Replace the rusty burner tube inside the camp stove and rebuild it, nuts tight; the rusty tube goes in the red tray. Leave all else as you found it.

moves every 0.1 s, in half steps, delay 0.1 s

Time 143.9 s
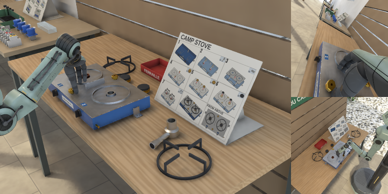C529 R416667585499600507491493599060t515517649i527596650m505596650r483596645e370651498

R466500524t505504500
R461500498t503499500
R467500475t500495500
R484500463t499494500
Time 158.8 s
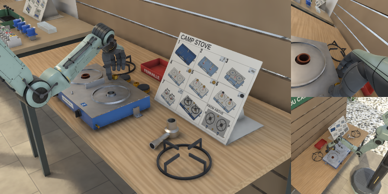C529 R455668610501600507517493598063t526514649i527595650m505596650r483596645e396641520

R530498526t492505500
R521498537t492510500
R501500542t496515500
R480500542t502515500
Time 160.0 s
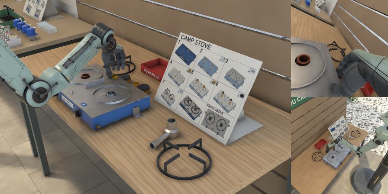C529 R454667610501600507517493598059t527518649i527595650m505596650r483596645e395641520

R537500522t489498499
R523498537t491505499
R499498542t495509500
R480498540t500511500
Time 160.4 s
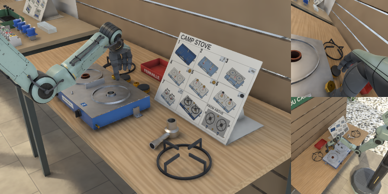C529 R461668614501600506517494598070t513507648i527595650m505596650r483596645e400637525

R465498522t505511500
R456500500t511509501
R458502476t512502501
R472504459t511495502
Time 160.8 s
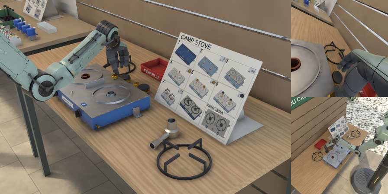C529 R454667617501600507516493598051t514526647i527595650m505596650r483596645e395640523

R501504458t507492501
R529500467t502494501
R530500482t498496500
R515500495t494498500
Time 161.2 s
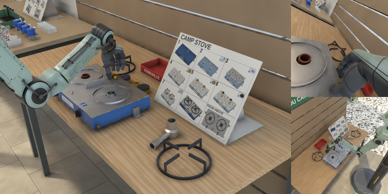C529 R455667609501600507517493598060t525517649i527595650m505596650r483596645e395641519

Rt493500500
Rt493501500
Rt494502499
R513500508t495503499
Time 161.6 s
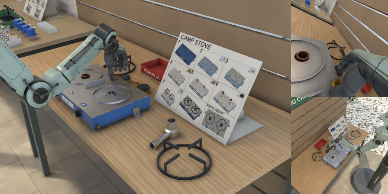C529 R455668609501600507517493598063t520514649i527595650m505596650r483596645e395641520

R529500518t497504499
R528500529
R518498536t499509500
R499498540t502510500
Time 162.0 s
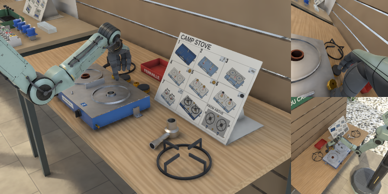C529 R460668612501600506517494598066t514511648i527595650m505596650r483596645e400638524

R480498540t504510500
R463498523t506507500
R455500498t508503501
R465502476t506498501
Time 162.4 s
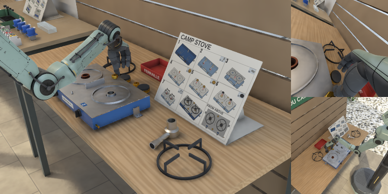C529 R456667618501600506516493598053t517524648i527595650m505596650r483596645e397639525

R483502461t505495501
R506500460t500494500
R525500468t498494500
R536500488t496494500
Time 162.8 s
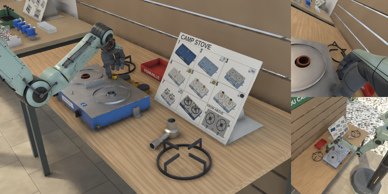C529 R453667611501600507517493598056t525520649i527595650m505596650r483596645e394641520

R542500507t492495500
R535500524t491501500
R523500537t491507500
R499500542t495512500
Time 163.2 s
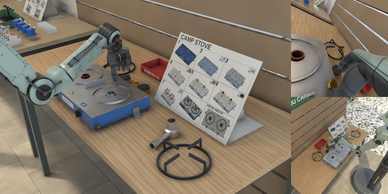C529 R460668612501600506517494598070t517506649i527595650m505596650r483596645e399638524

R478498543t501512500
R464498525t506511500
R456498500t510507500
R463502477t510500501
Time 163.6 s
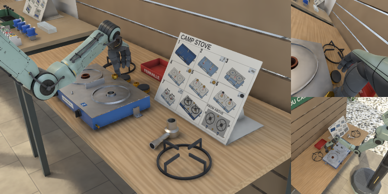C529 R456667618501600506516493598053t512523648i527595650m505596650r483596645e397639525

R480502460t508495501
R503502459t505493501
R527502466t501491501
R537502486t497492500
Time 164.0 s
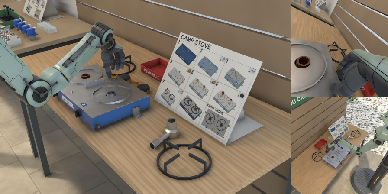C529 R453667611501600507517493598055t526522648i527595650m505596650r483596645e394641520

R540500508t493494500
R533500525t490499500
R523500537t490506500
R504500543t493513500
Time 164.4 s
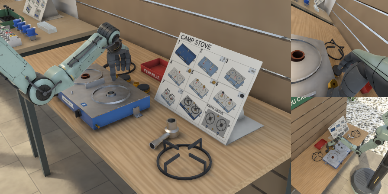C529 R460668612501600506517494598073t520503648i527595650m505596650r483596645e399638523

R481498544t499516500
R462498525t504513500
R455498498t506505500
R467498475t505501500
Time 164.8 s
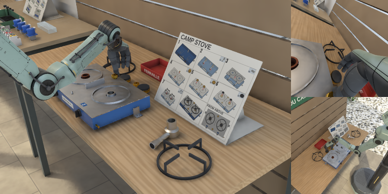C529 R455668618501600506516494598056t516520648i527595650m505596650r483596645e396639525

R486500463
R508502461t502497501
R528502470t500496501
R538500487t496496501
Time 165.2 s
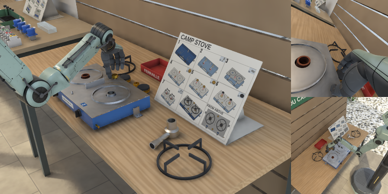C529 R453668611501600507517493598057t525520649i527595650m505596650r483596645e394641520

R540500508t494499500
R532502525t494504499
R519500538t495509499
R497500543t500510500
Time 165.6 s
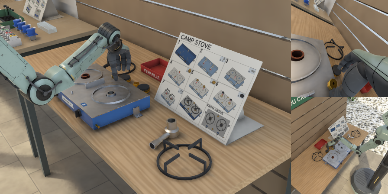C529 R460668612501600506517494598066t515511648i527595650m505596650r483596645e399638524

R478498541t504508500
R465500522t505504500
R459500497t505502500i500499500m500499500r501499500
R463500470t502503500i500496500m500496500r501496500
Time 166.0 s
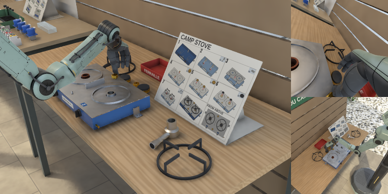C529 R455668619501600506517494598056t518521648i527595650m505596650r483596645e396639525

R474500452t500505500i500492500m500492500r500492500
R501500451t500507501i500490500m500490500r500490500
R529500461t500509500i500489500m500490500r500490500
R531502473499504503500t500503500i500495500m500495500r500495500
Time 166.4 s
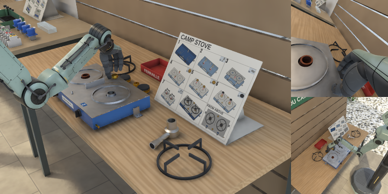C529 R452667609502600507517493598041t521526649i527586650m505586650r484586645e393642518

R516500486496512501500t497499500i500496500m500495500r500496500
R506500492494518502500t497504499m500500499r500495500
R499498490492522503500t499511498i500496499m500499499r500496500
R497498491492522501500t500519496i500491498m500496499r500499500
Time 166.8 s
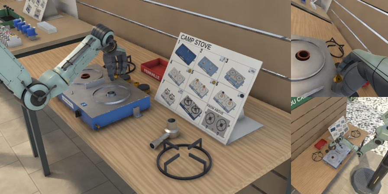C529 R455668605500600504527496596034t520528649i527580650m505581649r484579645e392643518

R496498493494516500500t501518495i500490497m500495499r500497500
R499500496496508501500t501514496m500495499
Rt501508499r500495500
Rt501501500i500496499m500499500
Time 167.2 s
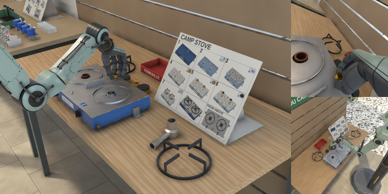C529 R454668603500600500537500593020t520538647i527577649m505577649r484576645e391643518

R500498500t501501500
Rt501506498i500494499
Rt501508498m500499500
Rt501508498i499493499m500497500r500499500
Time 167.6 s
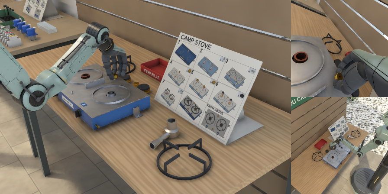C529 R454667603500600500537500593020t520537647i528576649m505577649r484573645e391643518

hold
Rt501508498m500496499r500499500
Rt501509498i500493498r500499500
Rr500499500
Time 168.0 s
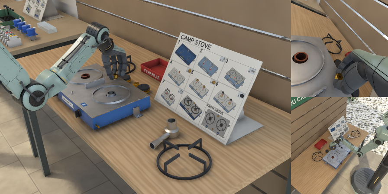C529 R454667604500600500537500593019t520538647i527575650m505576649r484572645e391643518

R502498499500490500500i500492498r500499500
R500496500500474500500r500499500
R500496500500466500500t502511498m500496499
R501496497500464500500t502513497i499491498
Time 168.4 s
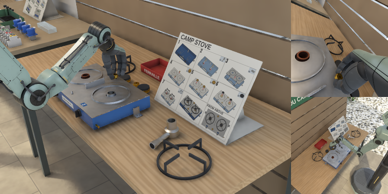C529 R454667604500600500524500597019t520538648i527574650m505576649r484571645e394642519

R500496500500464500500t502515496i499490497m500495499
R500494500500464500500m501495498
R500494500500464500500t502516495i500488496m501493498r500498500
R502494499501466502500
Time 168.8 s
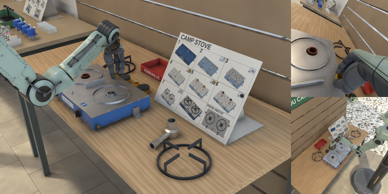C529 R454666604501600500496500600018t520538648i527574650m505576650r484571645e400639521

R503484497501478502500
R506470492
R520472470500502500500t502514496i499490497m500494498
R538486443500510500500t502516495i499489496
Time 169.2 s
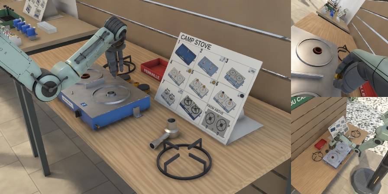C529 R456662602500600501483500599018t520538648i528574650m505575650r484569645e404637522

R549500425498514501500t502517495i499489497
R553504419498514501500
R555504419500514500500
R555504419500514500500
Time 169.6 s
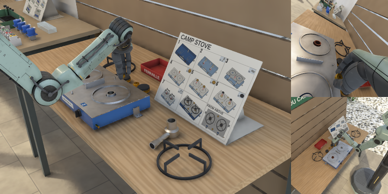C529 R467661585500600500493500600018t520538648i527574650m505575650r484569645e406638514

R555504419498514501500
R555504419498514501500
R553504419498512501500
R553504419499512498500
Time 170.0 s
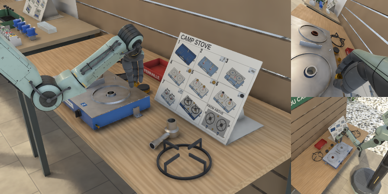C529 R479662567499600501504499600018t520538648i527574650m505575650r484569645e410638506

R554512421499514498500
R551522424498514501500
R543542437498510501500
R531564454499508498500
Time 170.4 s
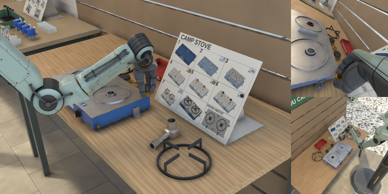C529 R490666550499600501513499599018t520538648i527574650m505575650r484569645e413637500

R518568471
R510556484497502499500
R504544494
R502536499t502515496i500490497
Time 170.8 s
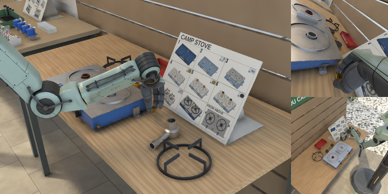C529 R494680544499600500516500599018t520538648i527574650m505575650r484569645e412638498

R500522500t501507499i500495499m500497499
R498508501t500499500i499500500m500501500
Ri500501500r500501500
Ri500501500m500501500
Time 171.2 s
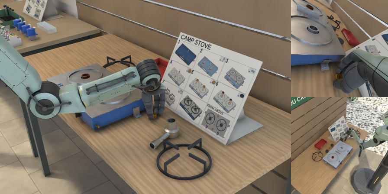C529 R494684544500600500516500599021t520536649i527575650m505576650r484569645e411639498

Rt500500499i500501500m500501500r500502500
Rt500499500i500502500m500502500r500503500
Rt500495500i500507500m500506500r500507500
R500500500t500492501i500508500m500507500r500511500
